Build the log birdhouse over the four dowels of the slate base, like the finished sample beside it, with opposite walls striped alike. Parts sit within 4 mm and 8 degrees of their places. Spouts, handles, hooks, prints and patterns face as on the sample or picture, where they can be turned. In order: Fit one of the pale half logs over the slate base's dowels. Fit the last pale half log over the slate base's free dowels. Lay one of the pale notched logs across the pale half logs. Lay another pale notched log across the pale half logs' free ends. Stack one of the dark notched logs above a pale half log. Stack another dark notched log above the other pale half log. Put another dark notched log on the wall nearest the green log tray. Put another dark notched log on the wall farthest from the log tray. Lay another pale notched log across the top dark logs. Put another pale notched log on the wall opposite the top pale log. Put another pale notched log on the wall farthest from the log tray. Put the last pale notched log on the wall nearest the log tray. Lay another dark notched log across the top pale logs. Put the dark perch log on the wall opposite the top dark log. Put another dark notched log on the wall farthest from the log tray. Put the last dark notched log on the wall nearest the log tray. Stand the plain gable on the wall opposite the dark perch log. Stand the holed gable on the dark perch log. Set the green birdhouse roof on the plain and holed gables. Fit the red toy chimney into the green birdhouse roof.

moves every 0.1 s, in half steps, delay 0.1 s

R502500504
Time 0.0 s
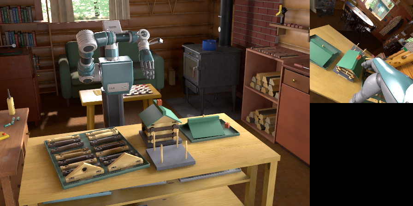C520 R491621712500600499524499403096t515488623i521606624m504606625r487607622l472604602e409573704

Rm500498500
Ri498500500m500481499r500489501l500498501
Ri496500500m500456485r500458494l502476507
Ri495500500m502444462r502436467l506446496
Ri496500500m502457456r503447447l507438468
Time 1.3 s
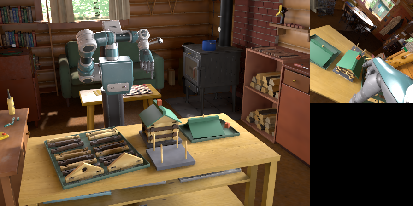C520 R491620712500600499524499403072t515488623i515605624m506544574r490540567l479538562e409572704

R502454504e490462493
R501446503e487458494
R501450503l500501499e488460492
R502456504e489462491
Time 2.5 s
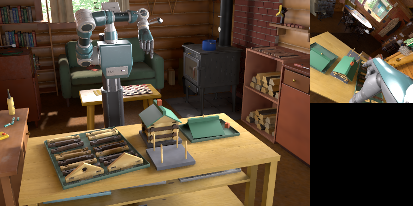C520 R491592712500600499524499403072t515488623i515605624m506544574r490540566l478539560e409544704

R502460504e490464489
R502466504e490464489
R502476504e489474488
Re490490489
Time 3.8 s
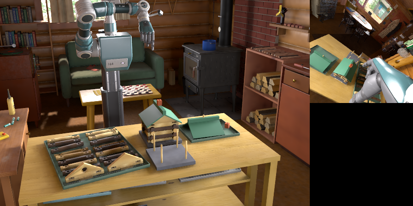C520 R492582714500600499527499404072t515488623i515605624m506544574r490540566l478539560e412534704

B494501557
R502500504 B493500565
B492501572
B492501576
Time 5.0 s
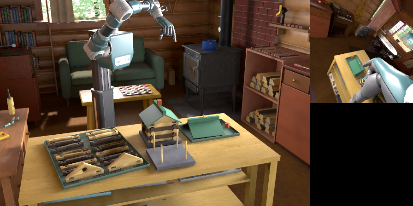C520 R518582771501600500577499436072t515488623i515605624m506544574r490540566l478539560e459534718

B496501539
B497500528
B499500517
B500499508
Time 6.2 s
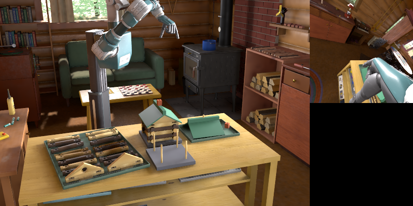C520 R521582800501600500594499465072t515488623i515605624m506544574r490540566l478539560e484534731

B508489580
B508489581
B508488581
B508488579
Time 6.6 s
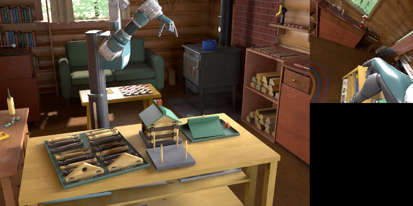C520 R518582817501600500599499487072t515488623i515605624m506544574r490540566l478539560e498534741

B507489575
B507490569
B506491562
B505492553
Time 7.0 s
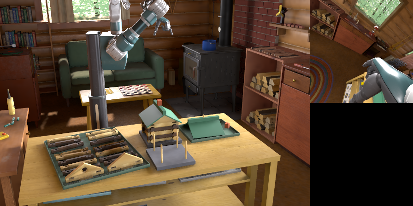C520 R511582830501600500600499506072t515488623i515605624m506544574r490540566l478539560e507534748

B504494544
B503495533
B502497521
hold
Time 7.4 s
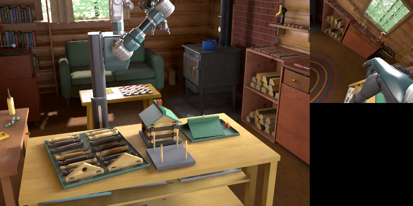C520 R507582838501600500598499520072t515488623i515605624m506544574r490540566l478539560e513534756

hold
hold
hold
hold
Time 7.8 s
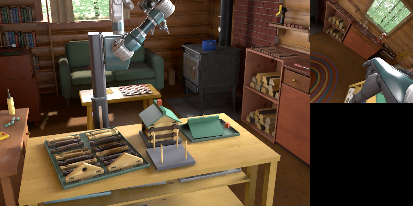C520 R506582838501600500598499521072t515488623i515605624m506544574r490540566l478539560e513534757

hold
hold
R501502503501500503500
R498500503502498504500
R498500503506498506500e515512481
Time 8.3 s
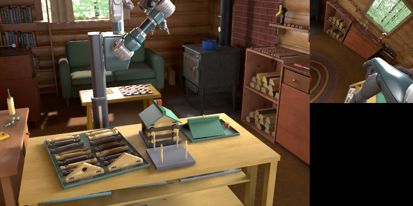C520 R506582838500600501598500521072t515488623i515605624m506544574r490540566l478539560e514535757

R498498503506496509500
R498498503508496510500e527524477
R496496502510496514500
R496494499512496515500e532532473
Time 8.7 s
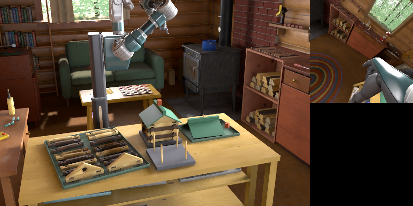C520 R505581838494600506597505524072t515488623i515605624m506544574r490540566l478539560e517538755

R497492498514496516500e534538470
R501490496515494517500e536546466
R502488494517494521500e537550465
R505484492519496522500e538556460
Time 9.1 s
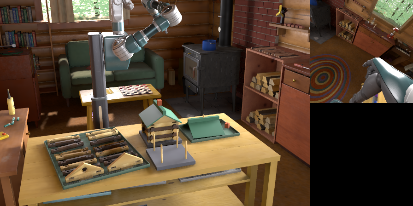C520 R504579838482597516595513529072t515488623i515605624m506544574r490540566l478539560e524546751

R510484488521498523500e536562459
R515484484524500522500e537570455
R521482478524500522500e534574451
R527482472525502524500e531582449
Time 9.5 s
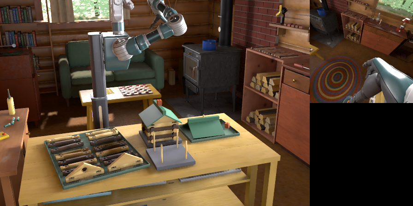C520 R505575834466589531592523533072t515488623i515605624m506544574r490540566l478539560e531558745

R535482465527504525500e525586447
R542484461527508525500e520590439
R548488452527510525500e513594439
R554494447527512525500e506600435
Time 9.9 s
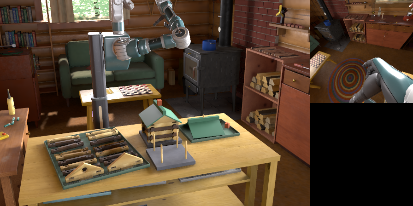C520 R513569825452572551588533535072t515488623i515605624m506544574r490540566l478539560e537580734

R559500438528516523500e498602430
R564504432528518523500e488602430
R565512425526522522500e479602426
R567520419523524520500e469600423
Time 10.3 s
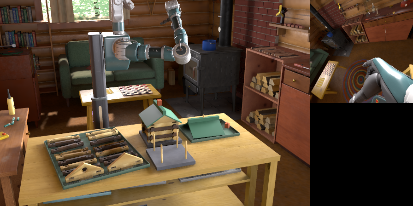C520 R524568813449554568586540532072t515488623i515605624m506544574r490540566l478539560e537596724

R565526411521528519500e459594421
R562530404520530518500e449588421
R557538401516532515500e440582420
R550544397513534513500e431576419
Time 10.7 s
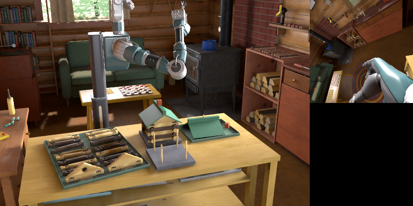C520 R537573794460535584586547522072t515488623i515605624m506544574r490540566l478539560e529615710

R543546394510536511500e424568419
R535544394505536510500e419554419
R530546395500536507500e416544424
R530550398495538504500e413534429
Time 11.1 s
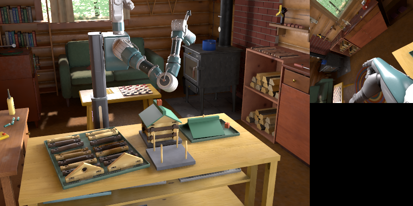C520 R546582771480527594585553503072t515488623i515605624m506544574r490540566l478539560e515629696

R539556404490540501500e412526433
R548562405486540496500e413524443
R553568403478540493500e417520451
R553570401472538491500e420514458
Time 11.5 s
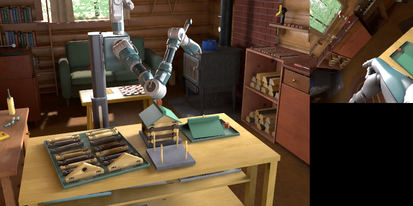C520 R555594749508533594582551475072t515488623i515605624m506544574r490540566l478539560e499634683

R545566398468536491500e422510462
R535562399465532492500e426502464
R519556400461526494500e428498468
R502550408462518497500e431500474
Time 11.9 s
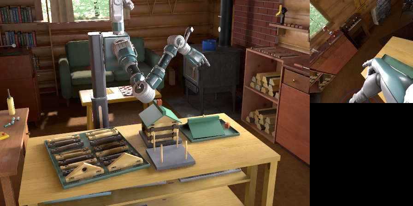C520 R564608726532552579575537445072t515488623i515605624m506544574r490540566l478539560e484635674

R484544418462508499500e434504481
R470540428463500505500e436506485
R460534436464494508500e438504489
R455530440466492509500e439504491
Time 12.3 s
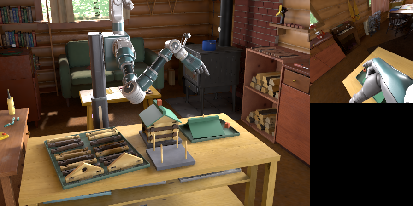C520 R559617708535571561572522434072t515488623i515605624m506544574r490540566l478539560e471634669

R453526443467490510500e440500490
R452522445467490510500e443498492
R454516449467490510500e445496493
R455512452469490511500e448492495
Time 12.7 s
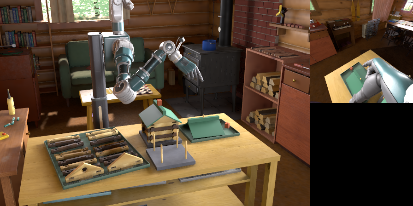C520 R548623695526585545576511436072t515488623i515605624m506544574r490540566l478539560e460632667

R457508456471490512500e451490494
R460506459474492511500e456490495
R462504463474492511500e457488496
R464500467475492513500e460488495
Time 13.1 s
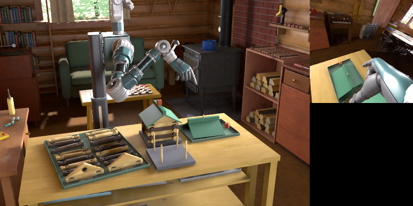C520 R539625684517594528579504439072t515488623i515605624m506544574r490540566l478539560e451629665

R466498471478492512500e463488498
R470496473479492510500e463492498
R472496477482492510500e469488499
R477496480485492509500e471490500
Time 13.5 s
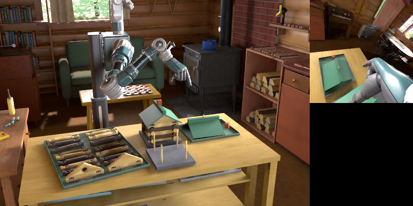C520 R531624677508599513582501443072t515488623i515605624m506544574r490540566l478539560e445625664

R481494485486494507500e474492500
R484496487487496506500e477494502
R487496491488496507500e480496501
R490496493491496506500e480500501
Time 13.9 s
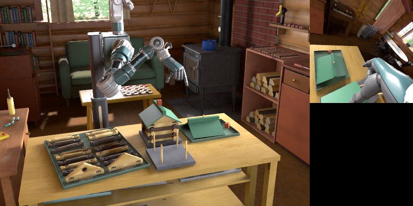C520 R526623673503600504585500447072t515488623i515605624m506544574r490540566l478539560e441622663

R493498496e482500502
R498498499496498502500e486504503
R501500503
hold
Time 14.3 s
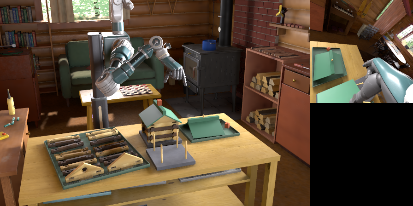C520 R524623671500600500586500448072t515488623i515605624m506544574r490540566l478539560e439620662

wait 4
R503500507
hold
hold
hold
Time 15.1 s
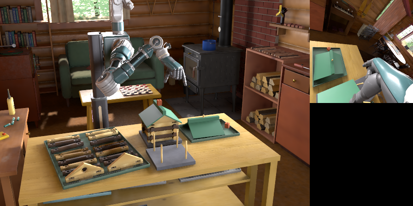C520 R524623672500600500586500449072t515488623i515605624m506544574r490540566l478539560e440620662

R488510500502502501500t500504501i500491502
R469522496502506504500t500509502i500490502
R443536489502510504500t500511501
R426546485503514507500t500506500i500495500
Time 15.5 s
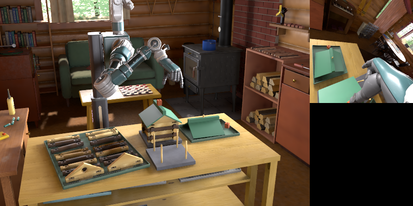C520 R520626671499600501584502446062t515494624i515597626m506544574r490540566l478539560e437622664

R414554482505516508500t500504500i500496500e405548555
R411556483505516508500t500504500i500496500e401544564
R410558480505516508500t500514501i500488501m500500499r500500499l500500499e403542573
R410556480505516508500t500501500i500499500m501500500e408538579
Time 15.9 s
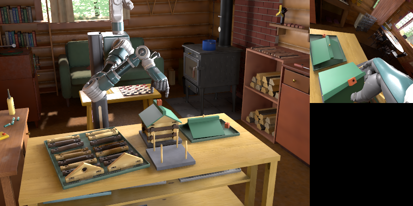C520 R501637667495600505578507437052t515500625i516592626m506544574r490540566l478539560e420631674

R410556480506514509500t500509500i500491500e415532583
R409556482506514509500t500496499i500505499m500500501l501500500e419526588
R410558480506516506500r500500501e427520591
R410558480506516506500e438520591
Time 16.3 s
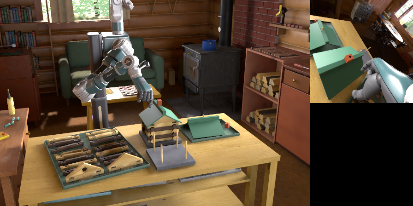C520 R479650662490599511569515429046t515505624i515589626m506544574r490540566l479539559e399639695

R409556479506516506500e467538591
R409556479506516506500e478536586
R410558480507516507500e474520576
R409558479507516507500
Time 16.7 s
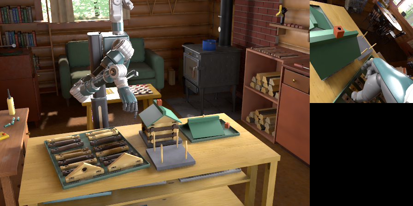C520 R462661658488598516561520423049t515503624i515591625m506544574r490540566l479539559e394644710

R409556479506516506500e489514562
R413554479506516506500e504526553
R427548484504512505500e505520537
R444540487504510505500e509518523
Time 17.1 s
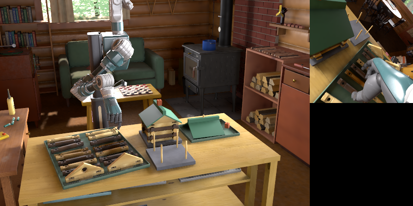C520 R441674654487596524550527418049t515503624i515591625m506544574r490540566l479539559e391648725

R461536491502508504500e522528517
R474536495e533536515
R485536497499502502500e536538511
R493532500e536536507
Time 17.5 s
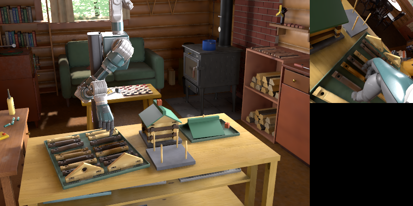C520 R435681652486596526547529416049t515503624i515591625m506544574r490540566l479539559e395653729

R498520503e531526501
R501508503e522516495
Re513508492
hold
